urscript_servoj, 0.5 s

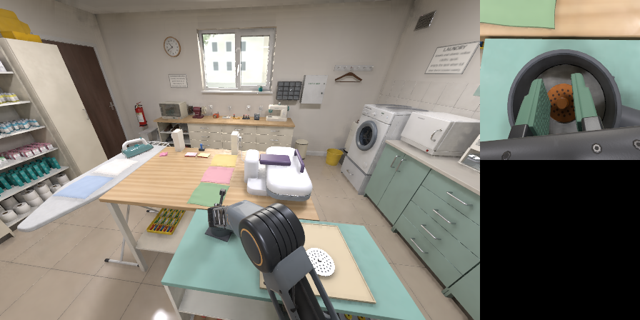R joints -38 40 93 -76 20 -84, 583 333 98, 70 13 -70, 18 -98 0, 27. Torso joints 531. Base. Camera 31 177 707, 87 10 -48, 11 -99 0
servoj([-0.6684, 0.6916, 1.6301, -1.3318, 0.3496, -1.4726])
rq_move(183)
set_torso([0.531])
set_base([0.000, 0.000, 0.0000])

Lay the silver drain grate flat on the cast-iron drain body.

servoj([-0.6318, 0.5204, 1.7789, -1.2347, 0.4330, -1.4936])
rq_move(115)
set_base([0.000, 0.000, -0.0001])
